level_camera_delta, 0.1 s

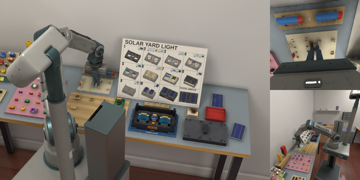R -159 1440 1579, 0 100 -1, 99 0 -17, 7. Base. Camera 1453, 2 69 73, 100 -3 0

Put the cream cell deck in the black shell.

R500491499500500500493 B500500500
